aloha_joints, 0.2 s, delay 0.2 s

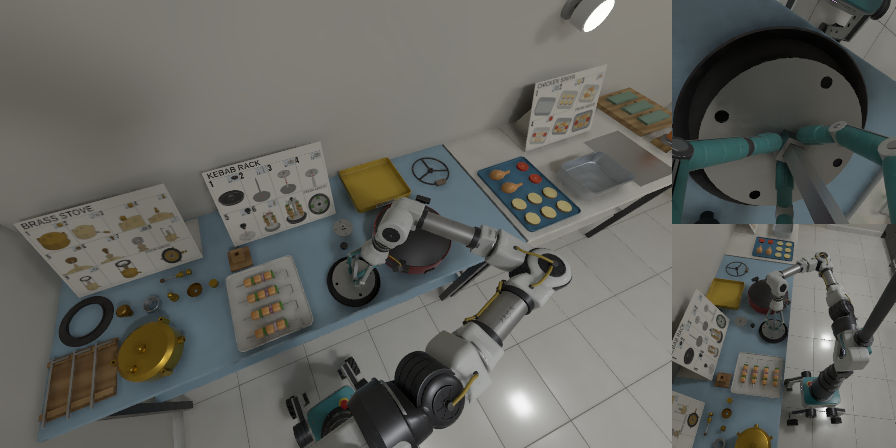R joints 130 87 -123 121 -76 76 133, 402 -274 51, 6 31 -95, 17 93 32, 17, tips 0 -9 198, 16 10 199, -14 9 200. Torso joints 260. Base. Camera 138 -46 930, 46 -26 -85, -50 -86 0
[2.262, 1.516, -2.138, 2.120, -1.319, 1.330, 2.318, 0.10, 0.000, -0.009, 0.198, 0.016, 0.010, 0.199, -0.014, 0.009, 0.200, 0.260, 0.000, 0.000, 0.000]

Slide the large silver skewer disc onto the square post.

[2.260, 1.516, -2.140, 2.120, -1.316, 1.326, 2.317, 0.17, 0.000, -0.021, 0.198, 0.022, 0.013, 0.198, -0.020, 0.012, 0.199, 0.260, 0.000, 0.000, 0.000]
